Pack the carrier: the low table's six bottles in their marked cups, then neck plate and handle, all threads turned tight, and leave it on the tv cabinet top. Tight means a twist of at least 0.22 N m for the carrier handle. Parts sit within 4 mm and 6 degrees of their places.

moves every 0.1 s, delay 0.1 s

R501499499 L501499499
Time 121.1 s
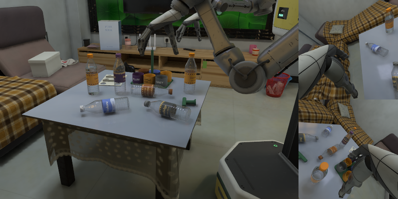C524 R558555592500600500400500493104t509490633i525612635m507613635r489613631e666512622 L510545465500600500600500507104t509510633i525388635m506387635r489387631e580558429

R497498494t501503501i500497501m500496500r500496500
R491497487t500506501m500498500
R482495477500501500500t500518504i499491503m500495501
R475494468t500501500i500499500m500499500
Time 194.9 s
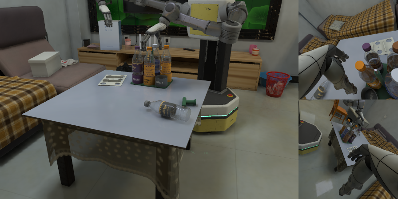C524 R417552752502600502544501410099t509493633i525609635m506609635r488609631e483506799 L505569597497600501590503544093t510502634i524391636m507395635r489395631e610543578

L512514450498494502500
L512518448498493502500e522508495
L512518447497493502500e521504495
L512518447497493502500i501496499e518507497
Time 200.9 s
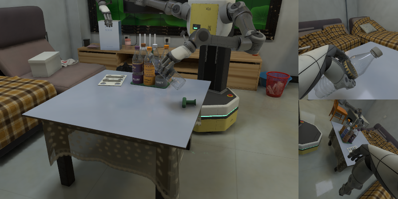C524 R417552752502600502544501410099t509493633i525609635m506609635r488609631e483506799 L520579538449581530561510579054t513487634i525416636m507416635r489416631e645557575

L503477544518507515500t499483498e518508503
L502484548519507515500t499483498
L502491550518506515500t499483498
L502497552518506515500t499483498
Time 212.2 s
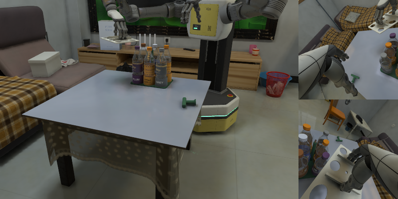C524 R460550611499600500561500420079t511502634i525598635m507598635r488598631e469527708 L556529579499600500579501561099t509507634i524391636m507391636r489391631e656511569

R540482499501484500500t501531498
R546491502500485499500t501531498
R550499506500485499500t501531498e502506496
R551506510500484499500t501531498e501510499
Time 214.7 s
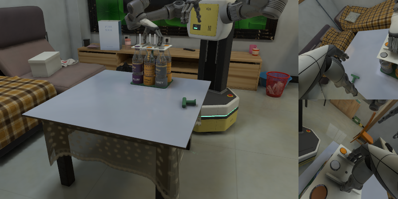C524 R506566621500600499593500462079t511502634i525598635m507598635r489598631e471542710 L556529578499600500579501561099t509507634i524391636m507391636r489391631e657511569

R500505501t500531498
R500505501t500531498
R500505501t500531498
R500505501t500531498
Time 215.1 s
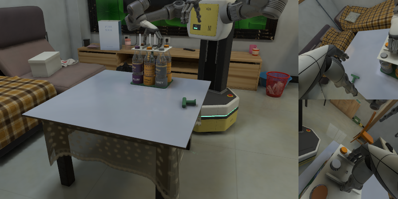C524 R506569621500600499593500462079t511502634i525598635m507598635r489598631e471544710 L556529578499600500579501561099t509507634i524391636m507391636r489391631e657511569

R500505501t500531498
R500505501t500531498
R500505501t500531498
R500505501t500531498r500495500
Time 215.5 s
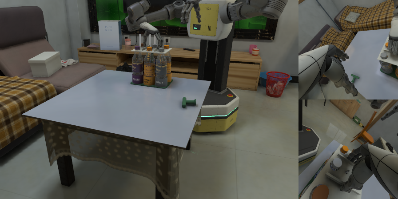C524 R506570621500600498593499462079t511502634i525598635m507598635r489598631e471545711 L556528579499600500579501561099t509507634i524391636m507391636r489391631e657511569

R500499501t500531498
Rt500531498
Rt500531498
Rt500531498
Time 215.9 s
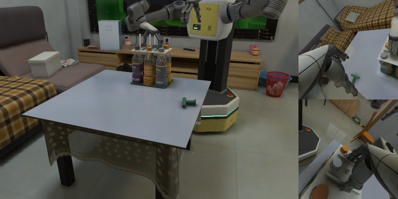C524 R506570621500600498593500462079t511502634i525598635m507598635r489598631e471545711 L556529578499600500579501561099t509507634i524391636m507391636r489391631e656511569

Rt500531498
Rt500531498
R500499501500499500500t500531498
R500499501500497500500t500531498
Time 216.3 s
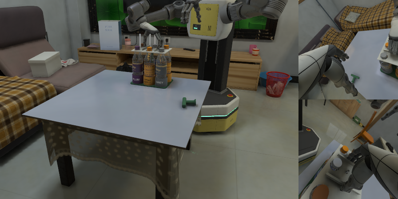C524 R506570621500600499593500462079t511502634i525598635m507598635r489598631e471545711 L556529579499600500579501561099t509507634i524391636m507391636r489391631e657511569

R500499501500495500500t500531498
R500499501499496500500t500531498
Rt500531498
Rt500531498
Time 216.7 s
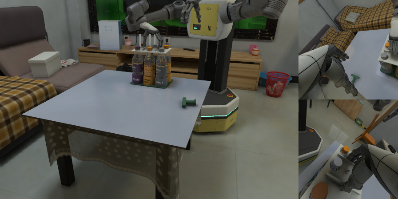C524 R505570621500600498595499467079t511502634i525598635m507598635r489598631e471544710 L556529578499600500579501561099t509507634i524391636m507391636r489391631e657511569

Rt500531498
Rt500531498
Rt500531498
R500500501t500531498
Rt500531498
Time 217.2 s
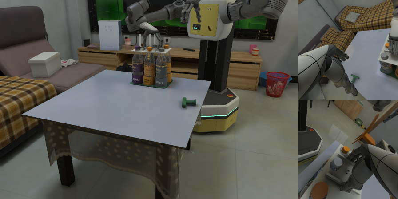C524 R505570621500600498595499467079t511502634i525598635m507598635r489598631e471544710 L556529578499600500579501561099t509507634i524391636m507391636r489391631e657511569

Rt500531498
Rt500531498
Rt500531498
Rt500530498i499484500m500491499 Lt500501500i500499500m500499500r500498500
Rt500514500i499492500m500496500r500498500 L499504497499499499500t500504499i500496499m500496500r500496500
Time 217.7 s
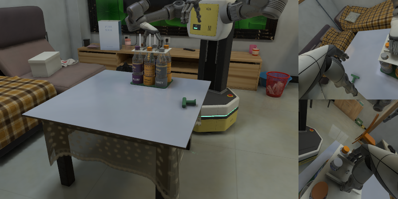C524 R505570621500600498595499467079t511502634i525598635m507598635r489598631e471545710 L556529578499600500579501561100t509507634i524391636m507391636r489390631e657511569

Rt500499500i500500501m500500501r500501500 L496513491498497497500
Ri500501500m500501500 L493525483497494494500
Rr500501500 L490534476495492492500
Rt500500501i500501499m500501499r500501500 L489539471494491491500
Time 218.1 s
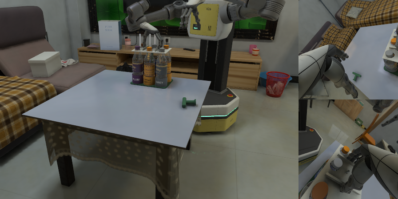C524 R505570621500600498595499467083t510500634i525599636m507600636r489599631e471545710 L554536573505600497576498565104t509510633i525387635m507387636r489387631e654513569

R500499501t500499500i500501500m500502500r500502500 L488542469494490490500
R501492501t499496500i500506500m500506500r500506500 L488543469493489490500
R501481501t499493499i500509500m500508500r500509500 L487543469493489489500
R498472505500503500500t499495500 L488543469493490489500
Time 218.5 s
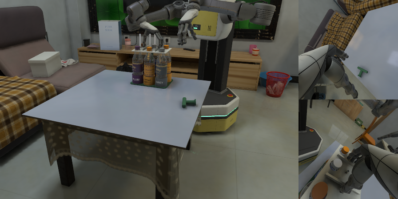C524 R505569621500600498594499467090t510497634i525604635m507604635r489604631e471544710 L550553560520597491565494576104t509510633i524387635m507387636r489387631e644520568

R495467510501509500500 L488543468493490490500
R490470517500517500500 L488544469492489490500e466516505
R486477522500524500500 L488544470492489489500
R483483526500528499500 L488544473492489488500
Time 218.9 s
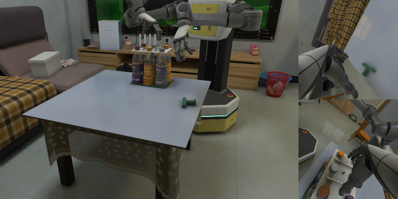C524 R502556627499600498585500448099t509494634i525609635m507608635r489609631e467537718 L545574545539591487549492587104t509510633i524387635m507387636r489387631e627528571

R483484527500529499500 L489547475491488488500
R483484527500529500500 L490549479491487487500
R483484527501528500500 L491551481490486486500
R483483527500528499500 L492550485490486486500e442529534
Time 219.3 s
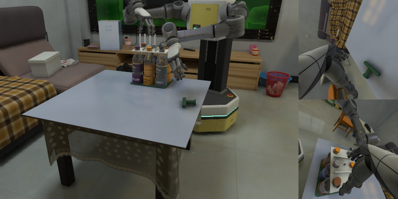C524 R495550637499600499561500421099t509494634i525609635m507608635r489609631e464535732 L541591536556582486533493594104t509510633i524387635m507387636r489387631e613536575

R483484527500529499500 L494548489491487487500e442529541
R484484527500529500500 L498536494493491491500e456527536
R484484526501529500500 L502526497e477523523
R484483526501528500500 L504515499498499499500e492512511
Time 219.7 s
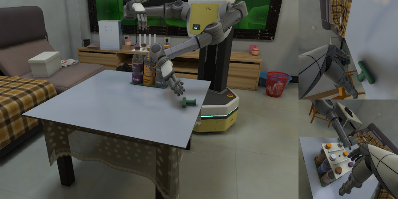C524 R488544648499600499524499403099t509494634i525609635m507608635r489609631e463528750 L540608532571570489516499599104t509510633i524387635m507387636r489387631e592547590

R484482526500528500500 Le497505505
R484484526500529500500
R483484526501529500500
R483483526501529500500 L501499500
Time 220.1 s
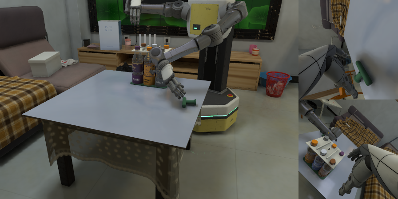C524 R481538659499600499482499402099t509494634i525609635m507608635r489609631e465520763 L541611532571569489516500599104t509510633i524387635m507387636r489387631e590550592

R483483526500529500500
R485484525500527500500
R486485523501525500500
R489488518501520500500
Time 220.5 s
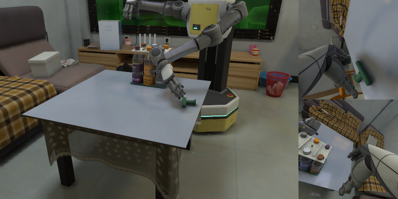C524 R474531669500600499445499416099t509494634i525609635m507608635r489609631e468513772 L540611532571569489516500599104t509510633i524387635m507387636r489387631e590550592

R492492513501514500500
R496495508501508500500
hold
hold
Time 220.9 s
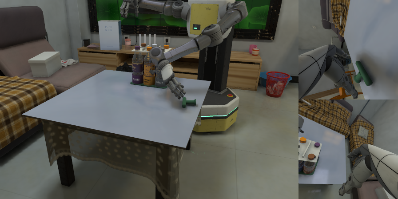C524 R470528674500600500431500428099t509494634i525609635m507608635r489609631e470509775 L540611532571569489516500599104t509510633i524387635m507387636r489387631e590550592

hold
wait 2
R502498500 L502499500
R503498499
L502499500
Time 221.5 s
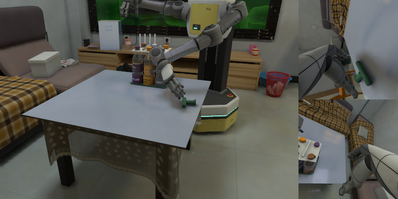C524 R471528674500600500431500428099t509494634i525609635m507608635r489609631e470509774 L541611532571570489516500599104t509510633i524387635m507387636r489387631e590550592

hold
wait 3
Li501500500r500511501
Lr499545492
Lr500564468
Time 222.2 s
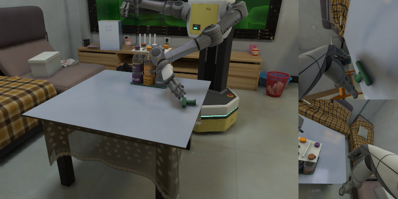C524 R471528674500600501431500428099t509494634i525609635m507608635r489609631e469509774 L541611532571570489516500599104t509510633i525387635m507387636r489395632e590550592

Lr500553443
Lr502523450
hold
Lr501500493
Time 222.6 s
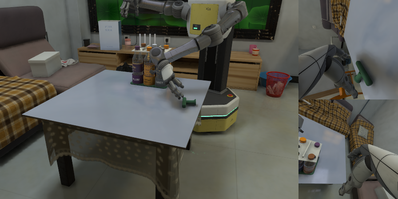C524 R471528674500600501431500428099t509494634i525609635m507608635r489609631e469509774 L541611532571570489516500599104t509510633i525387635m507387636r489456573e590550592

Lr500500498
L504506500r500500499
L508516500500501500500
L511525500
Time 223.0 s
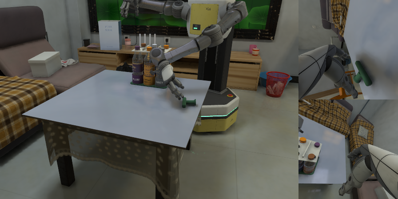C524 R471528674500600500431500428099t509494634i525609635m507608635r489609631e469509774 L541612532571569488516500599104t509510633i525387635m507387636r489457571e590550592

L512527499
L510522499
L507515500
L504508500499501501500
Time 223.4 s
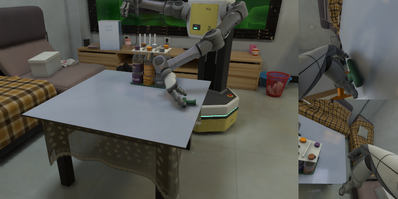C524 R471528674500600501431500428099t509494634i525609635m507608635r489609631e469509774 L545623531571569488517500599104t509510633i525387635m507387636r489457571e593557593

L503503500
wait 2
Lt500497501m500501500
Lt501494501i500504501m500504500
Lt501493501i500505501m500505500
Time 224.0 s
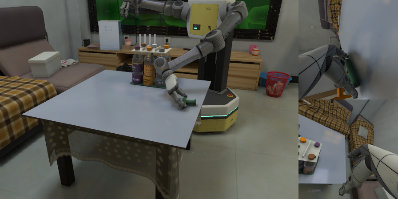C524 R471528674500600501431500428099t509494634i525609635m507608635r489609631e469509774 L546624531570570487518501598104t509509633i525388635m507388636r489457571e594557593

Li500505500m500504500
Lt500501500i500499500m500504500
Lt500502500m500505500
Lt500490501i500506501m500503500
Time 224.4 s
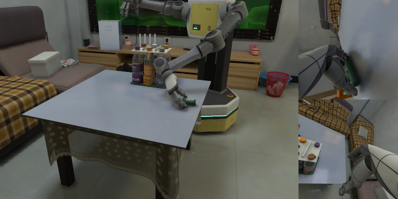C524 R471528674500600501431500428099t509494634i525609635m507608635r489609631e469509774 L546624531570570487518501598099t509506633i526390635m507392635r489457571e594557593

Lt501473502i499514502m500508500r500500497
Lt502460500i499519502m500515500
Lt502460500i499519503m499518500r500500497
Lt502460499i499520502m499520499r500500497
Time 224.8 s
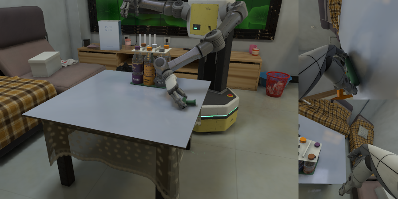C524 R471528674500600501431500428099t509494634i525609635m507608635r489609631e469509774 L546624531570570487518501598094t510503634i526393635m507393635r489456569e594557593

Lt501461499r500500497
Lt502461499r500500497
Lt502460499m499519500r500499497
L501492501501500500500t501460499r500499497
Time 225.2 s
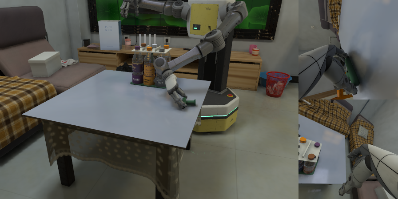C524 R471528674500600501431500428099t509494634i525609635m507608635r489609631e469509774 L546624531570570487518501598094t510503634i526393635m507393635r489456566e594557593

L501480501t501461499r500499497
L499466506504502502500t501461499r500499497e511478483
L496457512510506505500t501461499e522469475
L492449519515511508500t501461499r500499499e528465472
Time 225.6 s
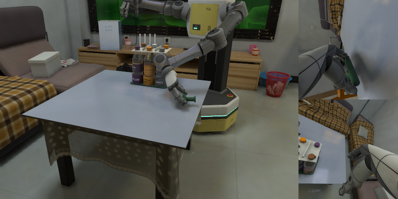C524 R471528674500600501431501428099t509494634i525609635m507608635r489609631e469509774 L545617532570571488519498598094t510503634i526393635m507393635r489455562e597553589

L490447524518514510500t501461499r500499499e531468475
L489446526520515511500t501461499e528470480
L489447526520515511500t501461499e524473485
L488446527521516511500t501461499e519472488
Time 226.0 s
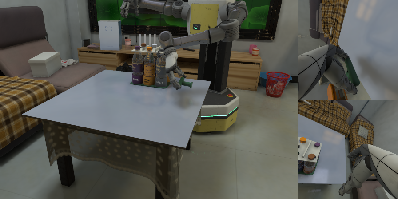C524 R471528674500600500431500428099t509494634i525609635m507608635r489609631e469509774 L541597541558581493538480590094t510503634i526393635m507393635r489454560e610539578

L488447527521516511500t501461499
L488448526521515511500t501461499
L488448526521515512500t501461499
L488448526521516512500t501461499
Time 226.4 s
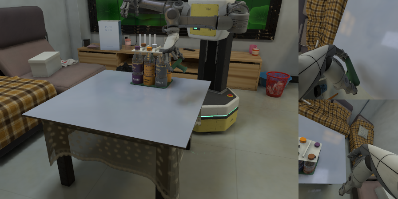C524 R471528674500600500431500428099t509494634i525609635m507608635r489609631e469509774 L535577553545589505561465571094t510503634i526393635m507393635r489454560e617529573

L488449526521516512500t501461499
L487452527521516512500t501461499
L486458529521515511500t501461499
L484464532521516511500t501461499
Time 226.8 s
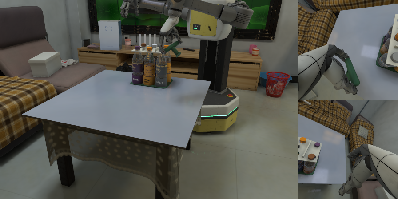C524 R471528674500600501431500428099t509494634i525609635m507608635r489609631e469509774 L529557564533592522580460544094t510503634i526393635m507393635r489454560e618523573

L482471536521516512500t501461499
L481480539521516512500t501461499
L479488541521515512500t501461499e481512507
L477495544520515512500t501461499e480515508
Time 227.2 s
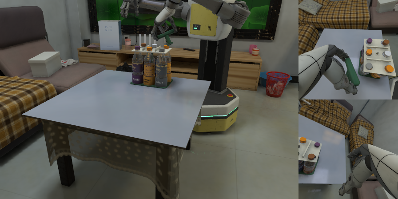C524 R471528674500600501431500428099t509494634i525609635m507608635r489609631e469509774 L522545579527587541593465513094t510503634i526393635m507393635r489454560e614523574

L476501547520516512500t501461499e477521511
L475507549521516511500t501461499
L474509550521516511500t501461499
L477512546519514511500t501461499
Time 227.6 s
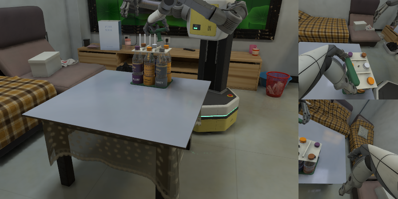C524 R471528674500600501431500428099t509494634i525609635m507608635r489609631e469509774 L510544601526575561597483480094t510503634i526393635m507393635r489454560e602534581

L481514539516512509500t501461499
L488515526511508506500t501461499
L495517514506504503500t501461499
L499513504t501461499
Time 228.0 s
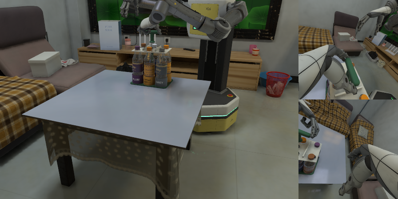C524 R471528674500600501431500428099t509494634i525609635m507608635r489609631e469509774 L504549615528566570593498464094t510503634i526393635m507393635r489454560e595542586

Lt501461499
L501500500t501461499
Lt501461499
L502499500t501461499
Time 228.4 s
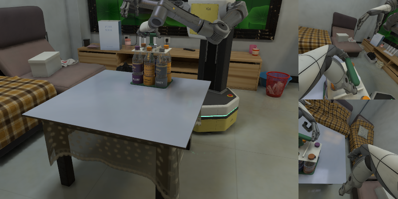C524 R471528674500600501431500428099t509494634i525609635m507608635r489609631e469509774 L503553616528565571593499463094t510503634i526393635m507393635r489454560e595544587

L503500501t501461499
L503501502501500500500t500461499
L504502503t500461499
L504503504t500461499
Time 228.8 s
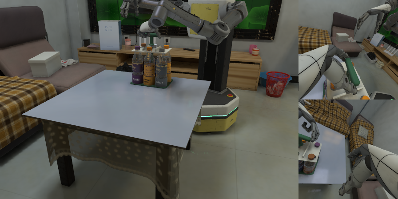C524 R471528674500600501431500428099t509494634i525609635m507608635r489609631e469509774 L504554617528564571593500464094t510503634i526393635m507393635r489454560e595546587

L503504502t500461499
L501504501t500461499
L501505500t500461499
L501505500t500461499
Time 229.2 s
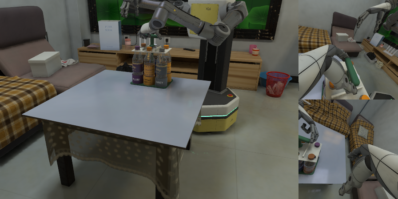C524 R471528674500600501431500428099t509494634i525609635m507608635r489609631e469509774 L504555617528564571593500464094t510503634i526393635m507393635r489454560e596547587

L502505500t500461499
L501506500t500461499
L501499500t500461499
Lt500461499
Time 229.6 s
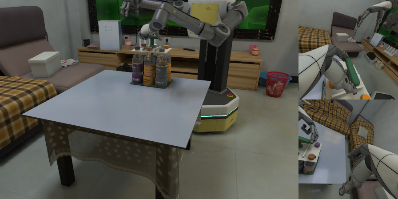C524 R471528674500600500431500428099t509494634i525609635m507608635r489609631e469509774 L504557617528564571593500464094t510503634i527393635m508393635r489454560e596548587

Lt500461499
Lt500461499
Lt500461499
Lt500461499
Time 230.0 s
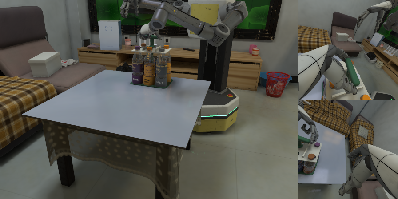C524 R471528674500600501431500428099t509494634i525609635m507608635r489609631e469509774 L504556617528564571593500464094t510503634i526393635m507393635r489454560e596547587

Lt500461499
L500500501t500461499
L499500500t500461499
L499500500t500461499
L500501499t500461499
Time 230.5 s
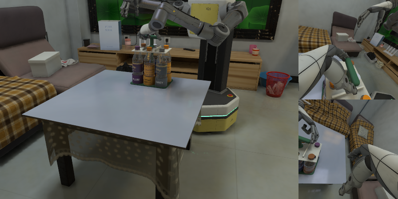C524 R471528674500600500431500428099t509494634i525609635m507608635r489609631e469509774 L504556617528564571593499464094t510504634i526393635m507393635r489454560e595547587

L502500499t500461499
L503500499t500461499
L504501499t500461499
L504501499t500462499
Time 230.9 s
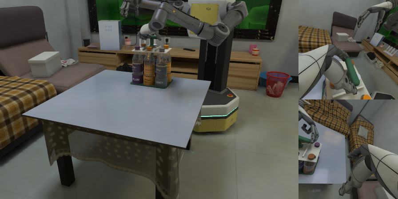C524 R471528674500600500431500428099t509494634i525609635m507608635r489609631e469509774 L504556617528564571593500464094t510503634i526393635m507393635r489454560e596547587

L504500500t500462499
L504499502t500462499
L504499503t500462499
L503501502t500462499
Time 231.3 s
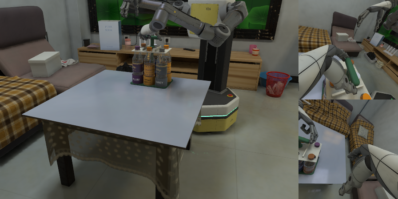C524 R471528674500600500431500428099t509494634i525609635m507608635r489609631e469509774 L505557617528564571593500464094t510503634i526393635m507393635r489454560e597548587

L502501502t500462499
L501502503t500462499i498520502
L500501503t500462499
L500501503t500462499
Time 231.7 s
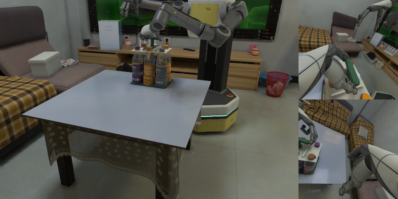C524 R471528674500600501431500428099t509494634i525609635m507608635r489609631e469509774 L505558618528564571593500464094t510503634i526393635m507393635r489454560e597549587

L499501502t500462499
L499501502t500461499
L499501501t500461499
L499502500t500461499
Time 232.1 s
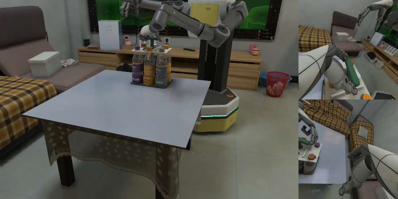C524 R471528674500600501431500428099t509494634i525609635m507608635r489609631e469509774 L504558618528564571593499464094t510504634i525394635m506394635r489454560e596549587

L499502499t500461499
L500502499t500461499i499518502
L501502499t500461499
L503502499t500461499
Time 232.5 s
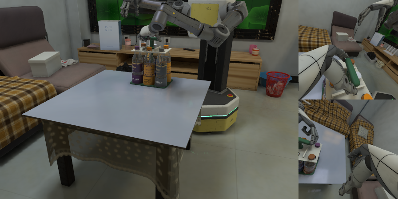C524 R471528674500600500431500428099t509494634i525609635m507608635r489609631e469509774 L504559618528564571593500463094t510504634i526394635m507394635r489454560e596549588

Lt500461499
Lt500461499i498519502
L502501500t500461499
Lt500461499
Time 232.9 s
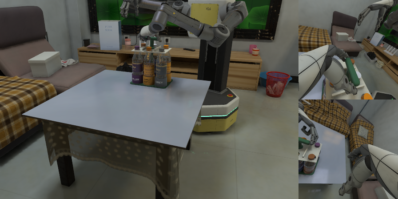C524 R471528674500600500431500428099t509494634i525609635m507608635r489609631e469509774 L504559618528564571593500463094t510504634i527394635m507394635r489454560e596549588

Lt500461499
Lt500461499
Lt500461499
Lt499500501i500494499m500489499
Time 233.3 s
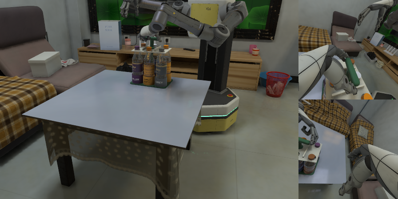C524 R471528674500600500431500428099t509494634i525609635m507608635r489609631e469509774 L504559618528564571593500463094t510504634i526394635m507394635r489454560e596549588

Lt499507499i501485495m500485497
Lt500503500m499485497
Lt499507498i501486494m500487497
Lt499510497i499496499m500495500
